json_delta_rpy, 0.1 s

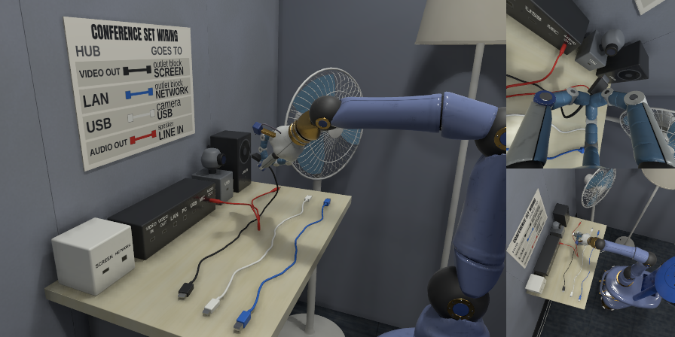R 537 -99 161, 72 -34 -60, -12 -92 38, 1, tips 0 -9 133, 6 3 131, -8 6 134. Base. Camera 156 792 441, 40 -87 -30, -91 -42 0

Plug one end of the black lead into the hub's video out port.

{"arm": {"position": {"x": 0.4, "y": 23.1, "z": -1.6}, "rotation": {"roll": 0.1, "pitch": 0.4, "yaw": 3.5}}}
